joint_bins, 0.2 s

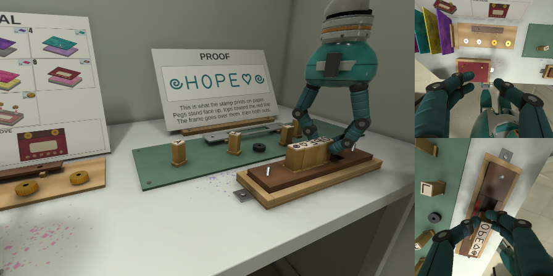R joints 122 97 -117 123 -82 66 22, 386 -346 859, -5 1 -100, -92 -39 5, 12, tips 0 -15 145, 12 10 145, -12 17 147. L joints 116 64 -62 109 -70 103 -15, 436 137 1057, 0 0 -100, 0 -100 0, 34, tips 0 26 145, 12 -25 146, -12 -25 146. Torso joints 421. Base. Camera 185 -39 990, 84 -39 -38, -42 -91 0

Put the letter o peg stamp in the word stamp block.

133 131 132 129 133 136 127 38 128 126 128 128 131 128 128 130 128 128 128 128 128 128 128 128 69 128 128 128 128 128 128 128 128 128 128 128 128 128
